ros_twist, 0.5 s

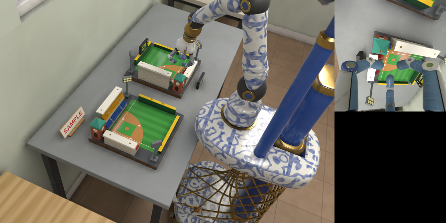R 405 -168 1002, 17 -3 -98, 94 -28 17, 32, tips 0 -24 133, 21 12 133, -21 12 133. Base. Camera 129 961 1934, 17 -65 -74, -92 -37 12

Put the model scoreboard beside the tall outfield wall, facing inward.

twist: {linear: {x: -0.157, y: -0.152, z: -0.114}, angular: {x: -0.03, y: -0.11, z: 0.44}}
gripper: {position: 0.032}
thumb: {thumb_x: 0.000, thumb_y: 0.000, thumb_z: 0.000}
index: {index_x: 0.000, index_y: 0.000, index_z: 0.000}
middle: {middle_x: 0.000, middle_y: 0.000, middle_z: 0.000}
cmd_vel: {linear: {x: 0.000, y: 0.000}, angular: {z: 0.000}}
